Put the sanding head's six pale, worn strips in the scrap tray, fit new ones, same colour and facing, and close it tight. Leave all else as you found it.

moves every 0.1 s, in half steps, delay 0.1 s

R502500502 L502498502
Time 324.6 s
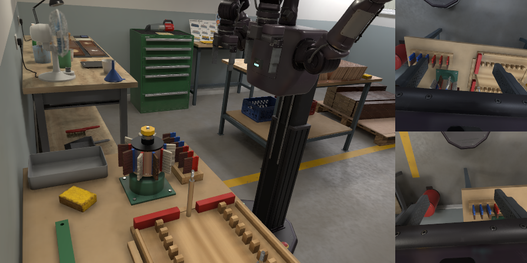C525 R535566554500600500549500413110e531478632 L556547477500600500548500412110e633480479

B502503500
B506510499
B511519499
B517528499
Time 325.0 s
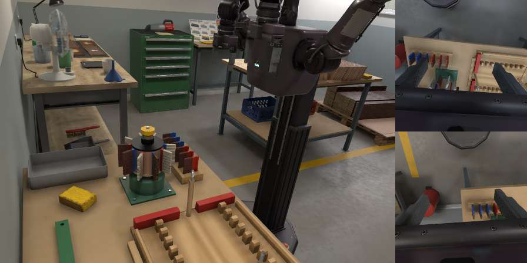C525 R535566552500600500549500413110e531478629 L556547475500600499548499412110e633480477

L502504489 B522537498
R502498491 B526544497
B529549497
B531552497
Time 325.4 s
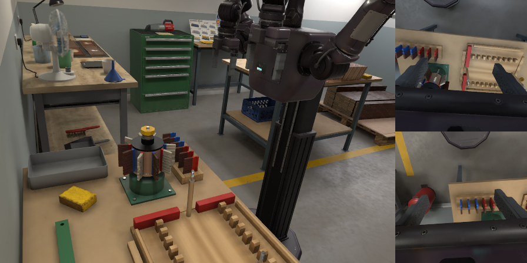C525 R534566531500600500548500412110e531478611 L554547454500600500548500412110e631480458

B532554497
B533555497
B532554497
B530551497
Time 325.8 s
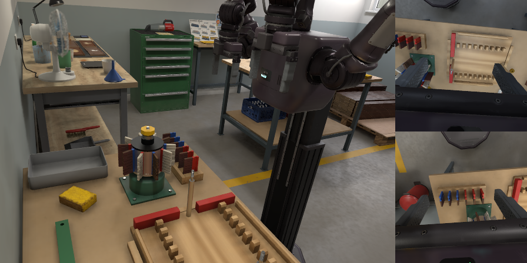C525 R532566500500600500547500412110e531478578 L552547423500600500547500412110e629480423

B528546497
B525540497
B520533498
B515525499
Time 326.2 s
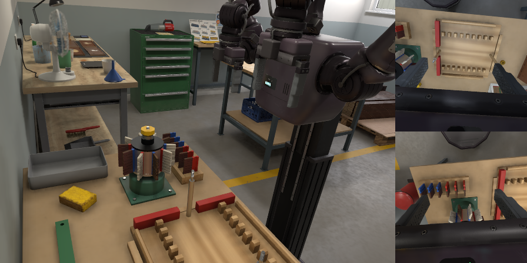C525 R531566480500600500546500411110e530478561 L550548403500600500546500411110e628480406

B509516499
hold
hold
hold
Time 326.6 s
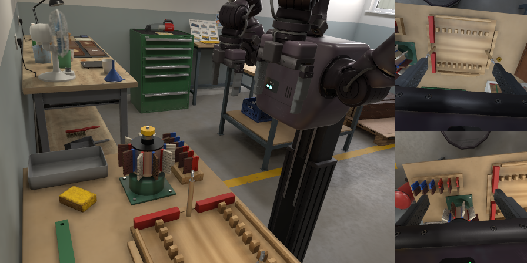C525 R531566474500600500546500411110e530479553 L550547397500600500546500411110e627479397

hold
hold
hold
hold
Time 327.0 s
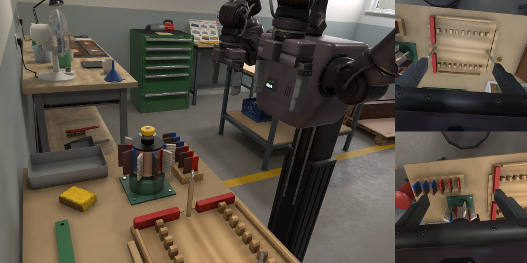C525 R531566475500600500546500411110e530478553 L550547398500600500546500411110e627480397

hold
hold
hold
hold
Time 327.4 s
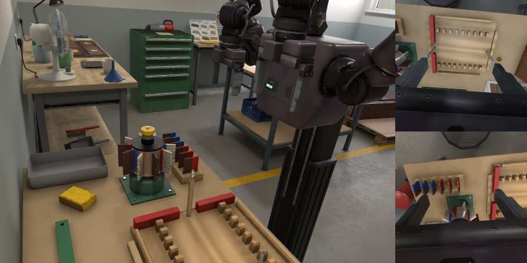C525 R531566474500600500546500411110e530478553 L550547397500600500546500411110e627480397

hold
R500500500500504500500
R500498498500508500500
R498496498500512500500
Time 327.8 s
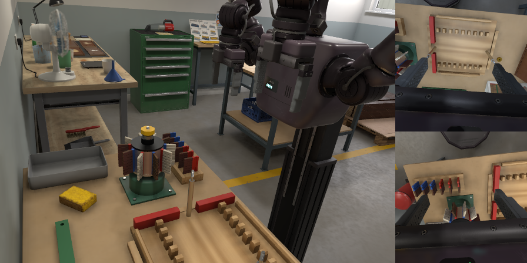C525 R530566474500600500543500410110e530478552 L550547397500600500546500411110e627480397

R498496498500518500500
R495498497498522500500
R493498495498526500500
R493496495500530498500e501498492
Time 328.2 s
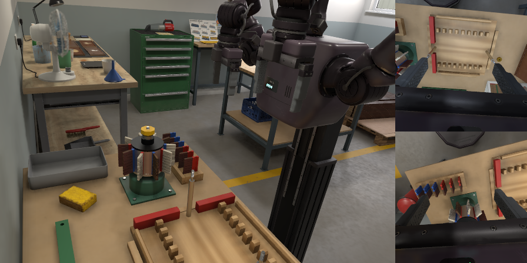C525 R529566473500600500528499404110e528479551 L550547397500600500546500411110e627480397

R493496493500534498500
R490494492498538500500
R488494492500542500500
R488496490500544498500e496500489
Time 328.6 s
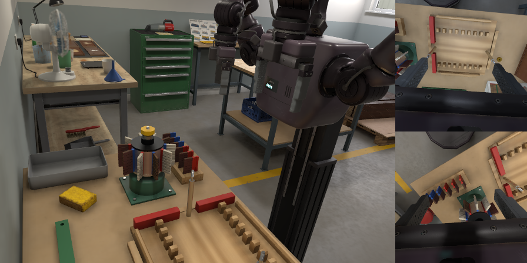C525 R527565471501600499499499400110e527479549 L550547397500600500546500411110e627480397

R486496488498548498500e498498488
R486494490500554500500e496500489
R484494491500558500500e493502485
R484494489500560498500e491502485
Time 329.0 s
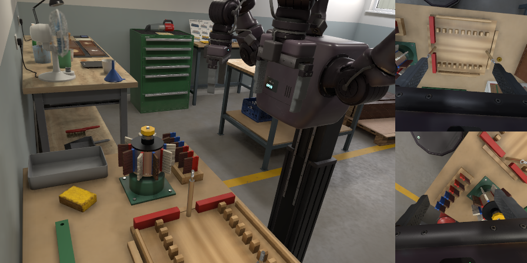C525 R523564468501600498459499409110e527479547 L550547397500600500546500411110e627480397

R481494487500562498500e491502485
R479496487500566498500e491504485
R477496488500568498500e491504485
R477496488500570498500e489504484
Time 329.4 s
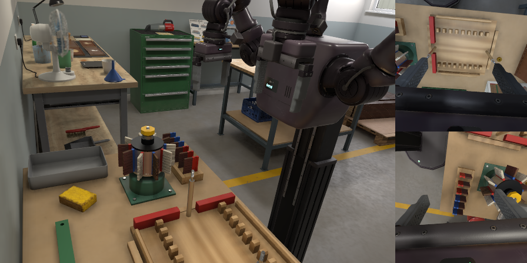C525 R518563464502600497419500441110e525480544 L550547397500600500546500411110e627480397

R477496488500574498500e489504484
R475496488500576498500e491504481
R475496488502576498500e491504481
R475496488502578498500e491506481
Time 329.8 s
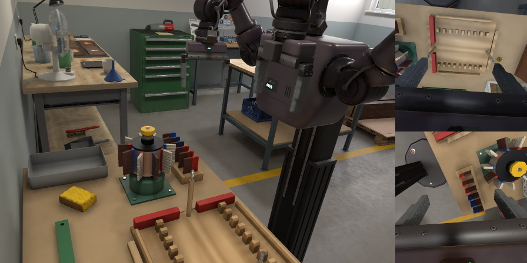C525 R512562461503600497400503495110e523480541 L550547397500600500546500411110e627480397

R474498489502580498500e491506481
R474500489502582498500e491506481
R474498491502582498500e491506481
R472500491502582498500e489506482
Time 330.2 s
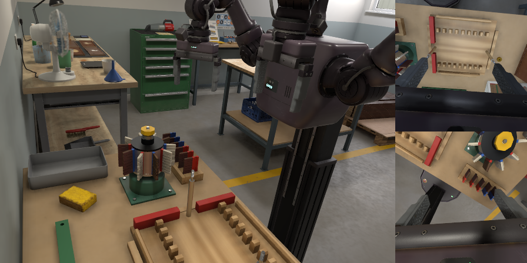C525 R506562458503600497417504556110e521482537 L550547397500600500546500411110e627480397

R472500491502582498500e489506482
R472500493502584498500e491508481
R472500493502584498500e491508481
R472500493502582498500e490508479
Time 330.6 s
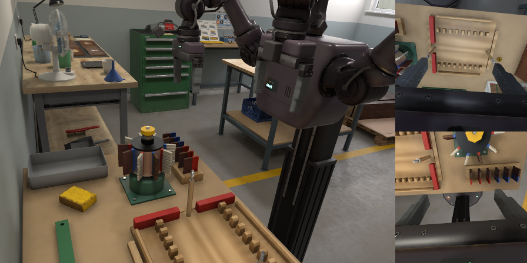C525 R500562456503600496460505592110e519483534 L550547397500600500546500411110e627480397

R473502495502582498500e490508479
R475504496502582500500e491510481
R475502496502580500500e490510479
R475502496502578498500e492508479
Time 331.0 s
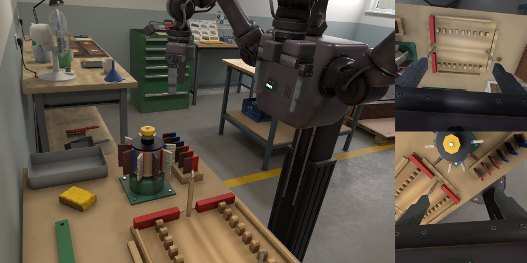C525 R494563454502600497522503597110e517484531 L550547397500600500546500411110e627480397

R475502496502576498500e492508479
R477504498502574500500e492510479
R477504498502572500500e492510481
R478504500502570498500e492510481
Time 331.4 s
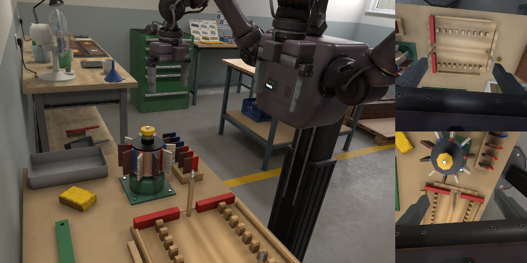C525 R487564453501600497577501563110e515487527 L550547397500600500546500411110e627480397

R480504500502568498500e492510481
R480504500502564500500e493510483
R482504501502560500500e493508483
R484504501502558500500e493508485
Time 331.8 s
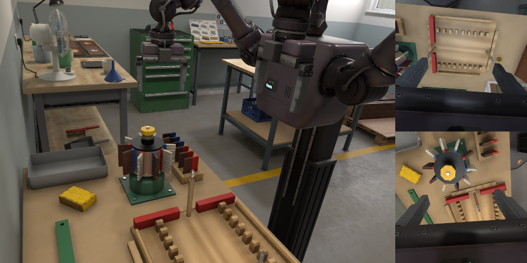C525 R483565452501600498597499523110e514488524 L550547397500600500546500411110e627480397

R484502501502556502500e495510485
R486502503502552500500e495510485
R486502503500548500500e496508487
R486504503500544502500e496508489
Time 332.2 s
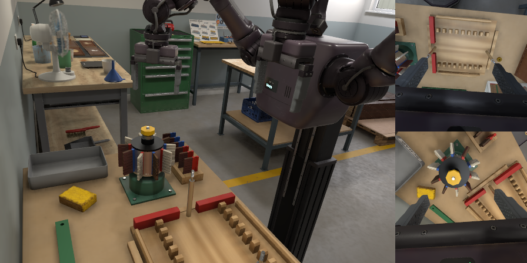C525 R478566452501600499597499477110e512490522 L550547397500600500546500411110e627480397

R488504502500540500500e496508487
R490502502500536500500e496506487
R492500503500532500500e496506489
R494502503500526500500e496506489
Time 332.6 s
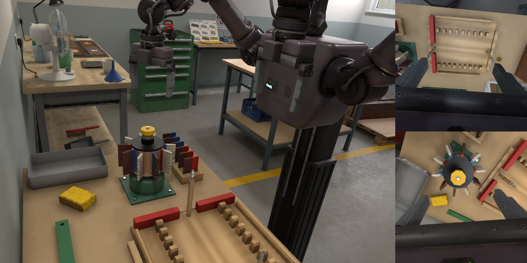C525 R476566452500600499587499450110e512491520 L550547397500600500546500411110e627480397

R494502503500522500500
R496500503500520502500
R498500502500514502500
R498500502500510500500
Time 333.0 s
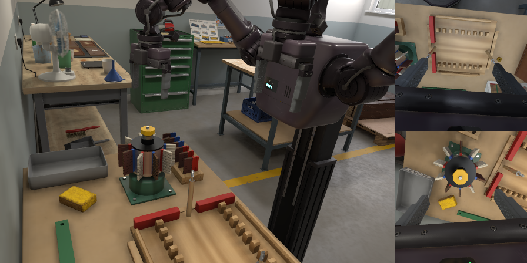C525 R474567452500600500578500438110e511492520 L550547397500600500546500411110e627480397

hold
R503500504500502500500
hold
hold
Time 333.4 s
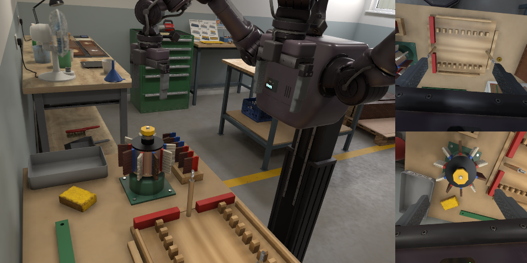C525 R474567452500600500576500435110e511492520 L550547397500600500546500411110e627480397

hold
hold
R501498504
R503498506
R503498506
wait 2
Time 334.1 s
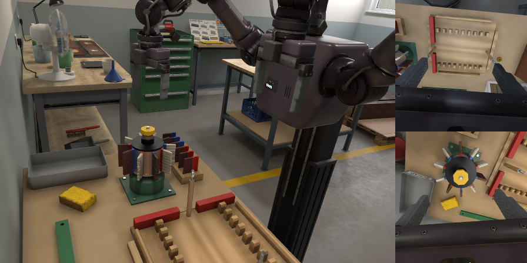C525 R474567452500600500576500436110e511492520 L550547397500600500546500411110e627480397

R500532502500500500460e495506497
R500568502500498500460e482520499
R501588504500498500460e468538502
R501594504500500500460e465544500
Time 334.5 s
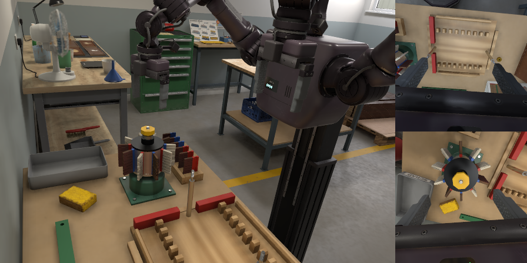C525 R474580452500600500577500436091e507496521 L550547397500600500546500411110e627480397

R500590502500500500465e469544496
R500576502e475538494
R503556504e483528495
R503536504e489520496
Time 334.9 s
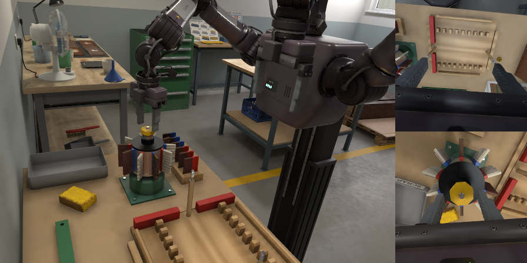C525 R474597452500600501577500436056e501504520 L550547397500600500546500411110e627480397

R502518502e495512495
hold
hold
R501498504498500500460
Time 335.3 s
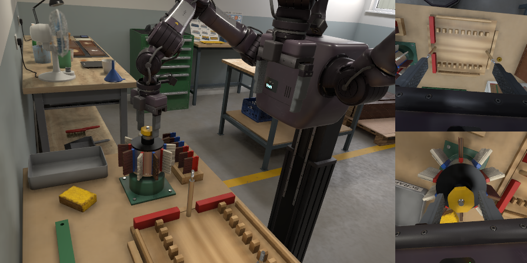C525 R474600452500600500577500436056e501505520 L550547397500600500546500411110e627480397

R501498504498500500460
R503498504500500500460
R502498502500500500460
R500498502500500500460
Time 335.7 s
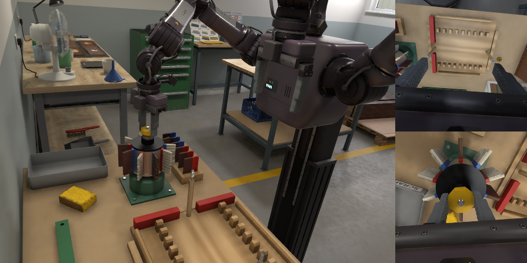C525 R474600452500600500577500436040e501505520 L550547397500600500546500411110e627480397

hold
hold
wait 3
R500498502500456500500e499504494
R500498502500412500500
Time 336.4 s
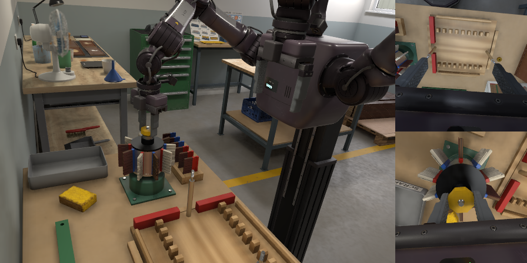C525 R474600452500600500585500447039e501505520 L550547397500600500546500411110e627480397

R500498502500398500500e501500494
R500498502500396500500e497506496
R500498502500396500500e499504496
R502498502500396500500e499504496
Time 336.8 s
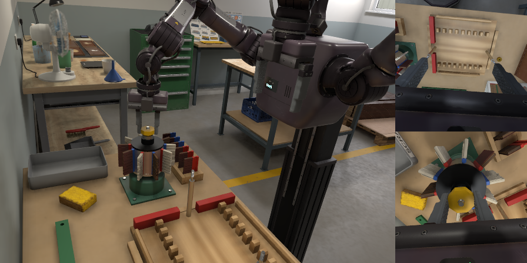C525 R474600452500600500599500514039e501505520 L550547397500600500546500411110e627480397

R502498502500396500500e499504496
R502498502500398500500
R502498502500398500500e501500496
R505498503500396500500e497504496
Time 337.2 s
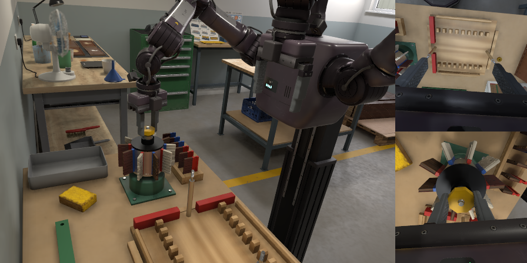C525 R474600452500600500551500586039e501505520 L550547397500600500546500411110e627480397

R505498503500396500500e499502496
R505498503500396500500e499504496
R505498503500396500500
R505498505500398500500e501500496
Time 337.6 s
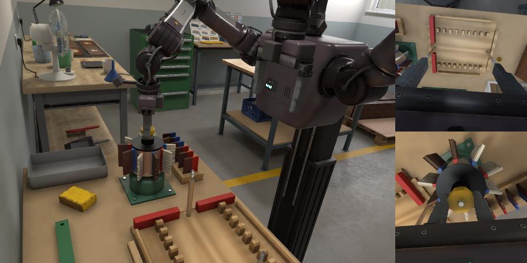C525 R474599452500600500473500596039e501504520 L550547397500600500546500411110e627480397

R505498505500396500500e494510499
R503498506500396500500
R503498506500398500500e499504494
R503498506500398500500
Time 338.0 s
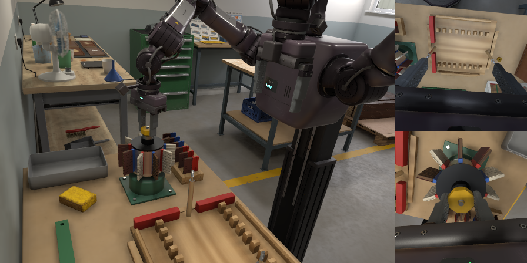C525 R474599452500600500418500557039e501504520 L550547397500600500546500411110e627480397

R503498506500396500500e501500496
R503498506500396500500e497506496
R501498506500398500500e499502494
R501498506500398500500e499502494
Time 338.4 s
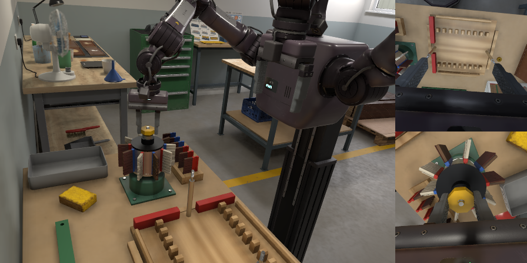C525 R474599452500600500402500481039e501505520 L550547397500600500546500411110e627480397

R501498506500396500500e497508496
R501498506500396500500
R501498506500398500500e508490490
R499498506500400500500
